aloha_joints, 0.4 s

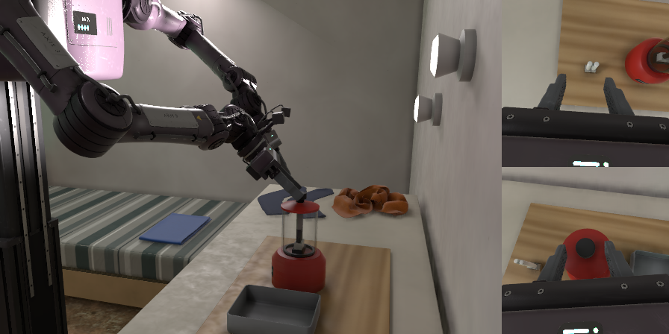R joints 40 1 -84 79 8 -67 66, 505 175 1010, 68 18 -71, 26 -97 0, 53. L joints -4 83 -33 115 -26 -29 97, 433 367 995, 50 0 -87, 0 -100 0, 52. Torso joints 931. Camera 697 -812 1285, -28 94 -22, 96 29 0
[-0.070, 1.448, -0.575, 2.014, -0.458, -0.508, 1.695, 0.48, 0.693, 0.015, -1.466, 1.375, 0.137, -1.166, 1.144, 0.48, 0.931]

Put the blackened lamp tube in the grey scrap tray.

[-0.071, 1.449, -0.575, 2.016, -0.457, -0.509, 1.696, 0.48, 0.691, -0.005, -1.457, 1.319, 0.131, -1.127, 1.142, 0.48, 0.931]
